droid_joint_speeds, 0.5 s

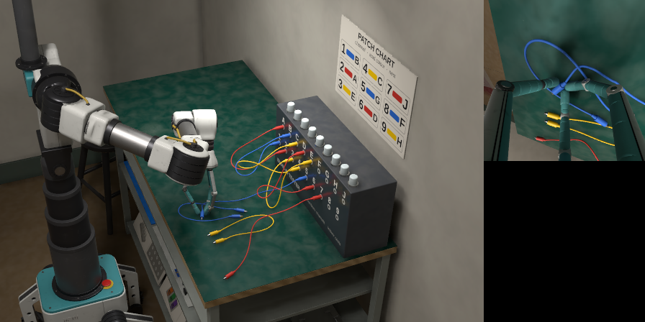R joints 78 47 -103 124 74 -100 94, 410 -251 10, -16 -38 -91, 97 -23 -8, 10, tips 0 -16 199, 4 6 196, -9 6 198. Torso joints 364. Base. Camera -80 -1931 1489, 28 76 -59, 94 -35 0

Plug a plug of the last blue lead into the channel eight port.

[0.00, 0.00, 0.00, 0.00, 0.00, 0.00, 0.00, 0.79, 0.000, -0.011, 0.002, 0.043, 0.016, 0.008, -0.017, 0.007, 0.002, 0.000, 0.000, 0.000, 0.000]
